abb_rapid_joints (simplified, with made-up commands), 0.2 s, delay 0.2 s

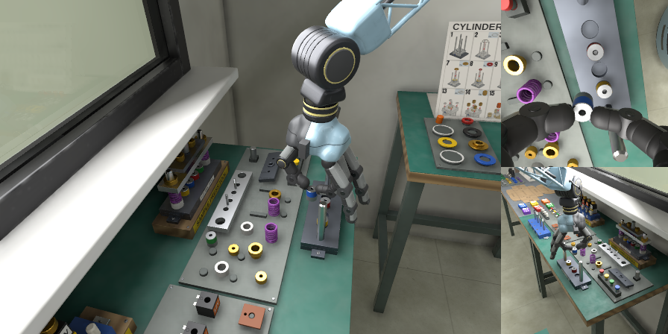R joints 39 63 57 101 -67 55 -124, 742 -8 101, 2 -1 -100, -99 15 -3, 14, tips 0 -22 158, 30 98 175, 0 16 160, -30 94 176. Torso joints 567. Camera 611 511 561, 37 -71 -60, -90 -42 -7
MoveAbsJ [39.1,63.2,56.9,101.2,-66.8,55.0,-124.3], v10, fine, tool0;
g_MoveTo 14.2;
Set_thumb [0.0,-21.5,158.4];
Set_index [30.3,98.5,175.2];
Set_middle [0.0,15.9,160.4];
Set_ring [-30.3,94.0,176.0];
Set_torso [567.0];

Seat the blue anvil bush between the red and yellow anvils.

MoveAbsJ [40.5,65.5,53.9,104.2,-71.2,51.3,-124.2], v150, fine, tool0;
g_MoveTo 0.0;
Set_thumb [0.0,-11.9,153.1];
Set_index [30.3,98.6,175.2];
Set_middle [0.0,1.9,153.0];
Set_ring [-30.3,94.1,175.9];
